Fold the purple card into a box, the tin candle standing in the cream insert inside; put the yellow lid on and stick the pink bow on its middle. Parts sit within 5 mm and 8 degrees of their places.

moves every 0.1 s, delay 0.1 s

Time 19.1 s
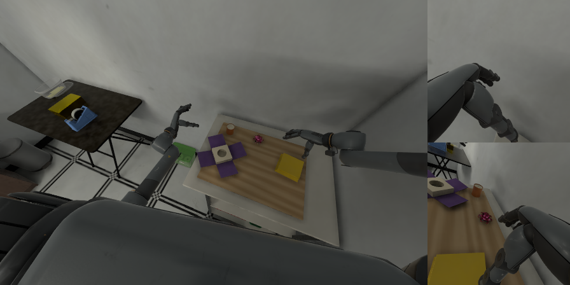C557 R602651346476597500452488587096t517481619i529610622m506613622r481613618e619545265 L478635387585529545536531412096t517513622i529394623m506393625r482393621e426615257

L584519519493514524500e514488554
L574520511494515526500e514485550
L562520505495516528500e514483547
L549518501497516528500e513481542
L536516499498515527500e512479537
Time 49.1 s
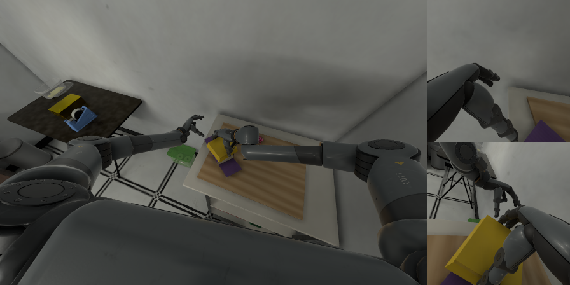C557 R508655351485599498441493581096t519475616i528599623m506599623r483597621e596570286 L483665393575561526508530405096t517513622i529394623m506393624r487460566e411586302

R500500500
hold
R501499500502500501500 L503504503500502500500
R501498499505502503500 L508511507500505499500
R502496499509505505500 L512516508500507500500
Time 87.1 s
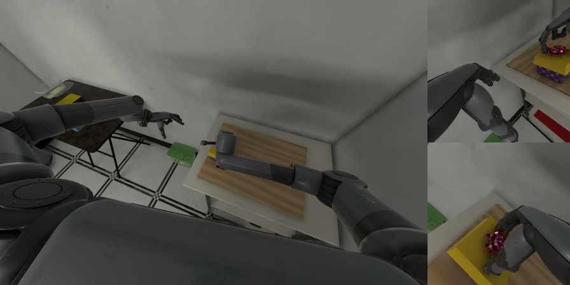C557 R510653350496600501521500598069t515501624i527585625m506586623r487541561e584593277 L446645372532594485432511428096t517513622i529394623m506393624r487460566e387554295

Rt500501500i500501500m500500501
R501499501t500501500i500499500m500499500
R501489501t500499500i500501500m500501500
R501477500t500498500i500503500m500503500
R502469494500500501500t501492500i501512500m500512501r500499503e511492501
R504468486501500503500t501488498i501514500m500516501r500499504e517493496
R510476472503500505500t501490498i501513499m500516500e526498482
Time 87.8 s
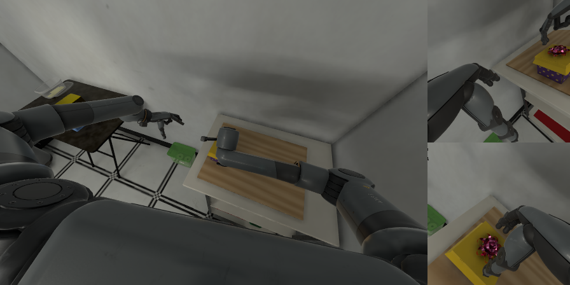C557 R510643348494600501521500598082t516495624i528593625m506594624r487540563e586591277 L446645371532594484432511428096t517513622i529394623m506393624r487460566e387554294

R515488459504500507500m500510500r500500502e533502468
R516493455504500508500t501497499i501506499r500500502e533502462
R515495458504499507500e529500463
R512497467503499506500e523498469
R507498477502500504500e516497478
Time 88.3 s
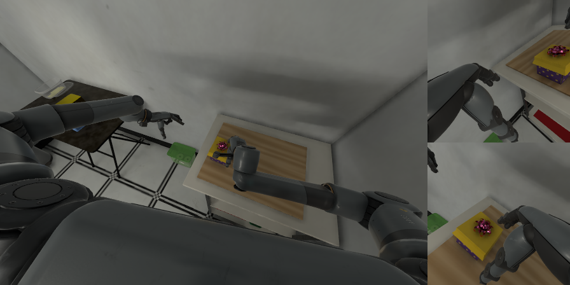C557 R517637328482598509521495598096t517487622i529605624m506607625r487540567e601591262 L446645372532594485432511428096t517513622i529394623m506393624r487460566e387554295

R503499488
hold
hold
hold
hold
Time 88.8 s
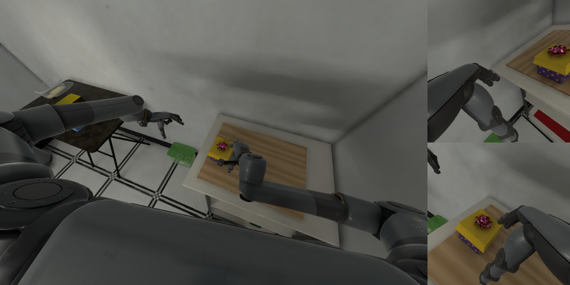C557 R519636324479597510522495597096t517487622i529605624m506607625r487540567e606590255 L446645371532594484432511428096t517513622i529394623m506393624r487460566e387554294

hold
hold
hold
hold
hold
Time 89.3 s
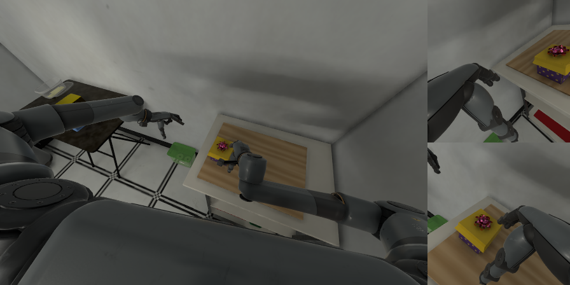C557 R519636324479597510522495597096t517487622i529605624m506607625r487540567e606590256 L446645372532594485432511428096t517513622i529394623m506393624r487460566e387554294

hold
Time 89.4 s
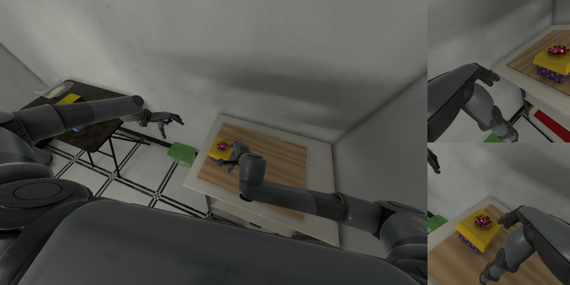C557 R519636324479597510522495597096t517487622i529605624m506607625r487540567e606590256 L446645372532594485432511428096t517513622i529394623m506393624r487460566e387554294

hold
hold
hold
hold
hold
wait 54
done
